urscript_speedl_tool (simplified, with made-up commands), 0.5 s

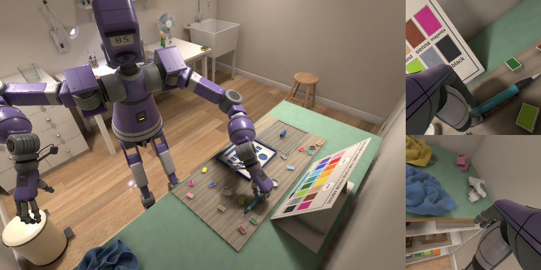R -574 667 421, 0 100 0, 10 0 -100, 96, tips 15 -12 123, 21 106 124, 4 106 125, -13 107 122. L 221 831 547, 0 100 -1, -72 0 69, 1, tips 15 -35 124, 16 -58 126, 6 -44 71, -10 -41 63. Base. Camera 854, -2 65 76, 100 3 0

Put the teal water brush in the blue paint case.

right: speedl(in_tool([0.000, 0.000, 0.000, 0.00, 0.00, 0.00]), a=5)
right: rq_move(0)
right: set_thumb([0.000, 0.000, 0.000])
right: set_index([0.000, 0.000, 0.000])
right: set_middle([0.000, 0.000, 0.000])
right: set_ring([0.000, 0.000, 0.000])
left: speedl(in_tool([-0.019, 0.023, -0.075, -0.05, -0.02, 0.00]), a=5)
left: rq_move(255)
left: set_thumb([0.000, 0.000, 0.000])
left: set_index([0.000, 0.000, 0.000])
left: set_middle([0.000, 0.000, -0.009])
left: set_ring([0.000, -0.002, -0.009])
set_base([0.000, 0.000, 0.000])
